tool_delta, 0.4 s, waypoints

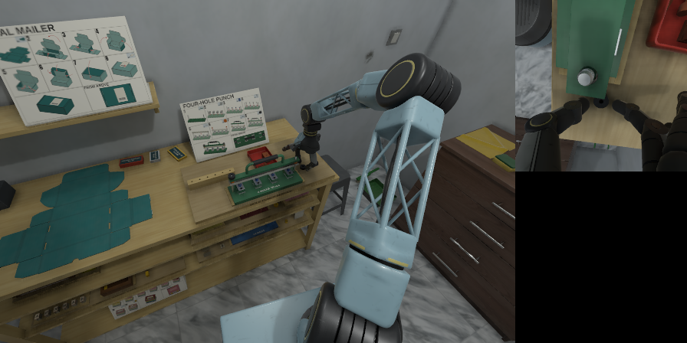R 226 780 824, -1 100 1, -51 -1 86, 39, tips 0 -32 175, 30 124 157, 0 30 178, -30 122 160. Camera 1635, 0 71 70, 100 0 0

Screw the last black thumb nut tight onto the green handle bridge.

R500500512500500500489t500505500i500500501m500494500r500503497
